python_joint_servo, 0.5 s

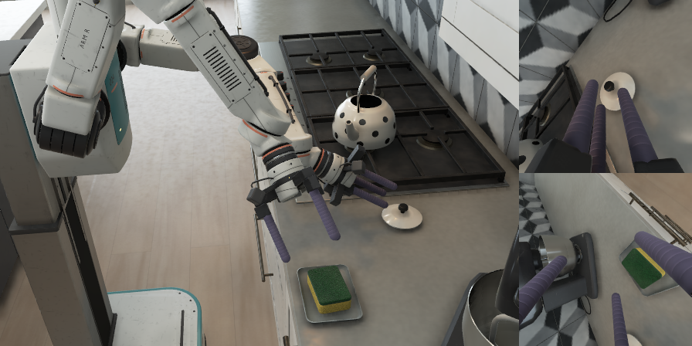R joints 159 5 -10 127 73 46 155, 542 -484 160, 32 -68 -65, -92 -7 -38, 116. L joints 84 -6 80 73 0 79 37, 746 -244 73, 87 -16 -47, -39 -81 -44, 37. Torso joints 763. Camera 393 -1215 814, 5 83 -56, 100 -9 -3
right.servo_j([2.777, 0.094, -0.166, 2.221, 1.280, 0.796, 2.707])
right.gripper.move(0.116)
left.servo_j([1.466, -0.106, 1.402, 1.276, 0.007, 1.379, 0.653])
left.gripper.move(0.037)
torso.move(0.763)

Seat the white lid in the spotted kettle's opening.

right.servo_j([2.778, 0.094, -0.166, 2.222, 1.281, 0.796, 2.706])
left.servo_j([1.456, -0.119, 1.400, 1.242, 0.008, 1.366, 0.655])
left.gripper.move(0.032)
